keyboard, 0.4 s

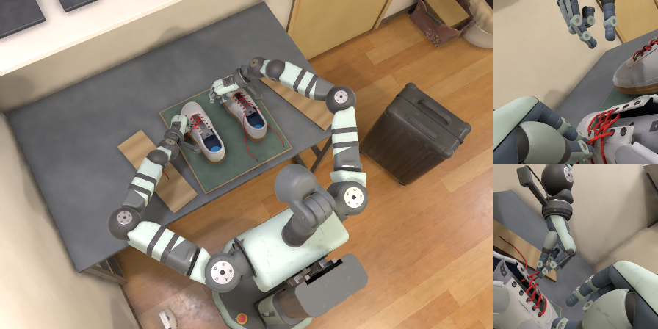R -21 1323 723, -28 95 -12, -92 -30 -23, 9, tips 13 24 105, 13 54 105, 5 37 62, -8 34 56. L -123 1391 655, 24 92 30, 3 30 -95, 0, tips 12 -36 106, 14 -43 106, 5 -37 56, -8 -35 50. Base. Camera 2260, 6 94 35, 100 -6 0

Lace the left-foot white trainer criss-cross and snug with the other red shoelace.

L> d1 s9 k3 q14 l4
